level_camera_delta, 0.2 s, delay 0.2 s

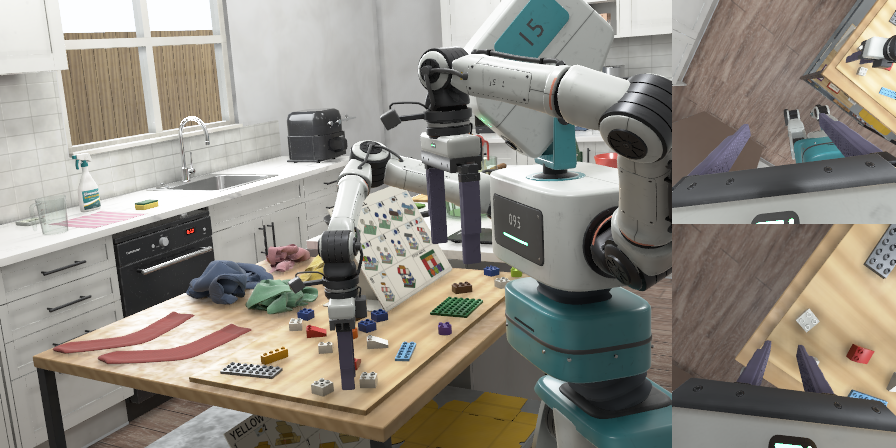R -24 601 1446, 0 100 0, 4 0 100, 48. L 155 286 1163, 0 100 0, -21 0 98, 128. Base. Camera 657, -2 20 98, 100 8 0

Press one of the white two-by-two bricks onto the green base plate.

R505474520500500500524 L500500500 B500500500
